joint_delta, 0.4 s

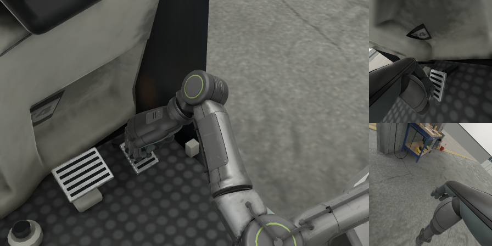R joints 121 7 36 13 -115 26, 708 33 987, 0 0 -100, 100 0 0, 114, tips 18 -13 147, 25 124 148, 5 125 149, -15 125 145, -33 123 122. L joints 22 86 108 -129 99 -110, 549 685 611, 7 9 -99, -57 -82 -11, 0, tips 25 -53 96, 20 -57 148, 7 -52 89, -12 -48 79, -26 -46 71. Torso joints 188. Camera -16 1018 1356, 55 -45 -70, -63 -78 0

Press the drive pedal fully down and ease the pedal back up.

R500500501500500500500 L528490488498522480500t500500500i499500500m500500500r500500500l500500500
